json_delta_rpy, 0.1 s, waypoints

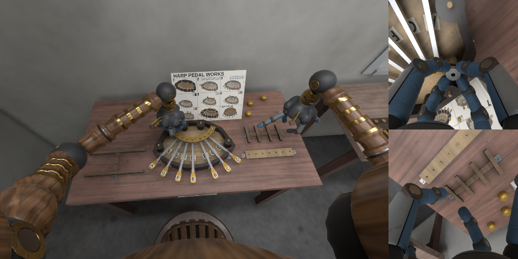R 549 -499 199, 0 0 -100, 100 3 0, 38, tips 0 -29 179, 143 0 160, 0 28 179, -146 0 158. L 623 68 114, 0 0 -100, 4 100 0, 23, tips 0 21 178, 21 0 179, 0 -21 179, -21 0 178. Base. Head -4 58. Camera 105 -8 933, 52 -4 -85, -8 -100 0

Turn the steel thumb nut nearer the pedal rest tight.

{"right": {"position": {"x": -0.5, "y": 0.1, "z": -0.5}, "rotation": {"roll": 0.1, "pitch": -0.1, "yaw": 0.0}, "thumb": {"thumb_x": 0.0, "thumb_y": -0.1, "thumb_z": 0.0}, "index": {"index_x": 3.9, "index_y": 0.0, "index_z": -3.8}, "middle": {"middle_x": 0.0, "middle_y": 0.3, "middle_z": 0.1}, "ring": {"ring_x": 0.5, "ring_y": 0.0, "ring_z": 0.4}}, "left": {"position": {"x": -0.3, "y": -0.8, "z": -0.2}, "rotation": {"roll": 0.1, "pitch": 0.1, "yaw": -13.1}, "grip": 0.04, "thumb": {"thumb_x": 0.0, "thumb_y": -6.6, "thumb_z": -3.7}, "index": {"index_x": -10.7, "index_y": 0.0, "index_z": -5.9}, "middle": {"middle_x": 0.1, "middle_y": 9.7, "middle_z": -4.7}, "ring": {"ring_x": 8.7, "ring_y": 0.0, "ring_z": -4.7}}, "base": {"forward": 0.1, "left": 0.5, "turn_left": 0.0}, "head": {"pan": -0.3, "tilt": 0.1}}
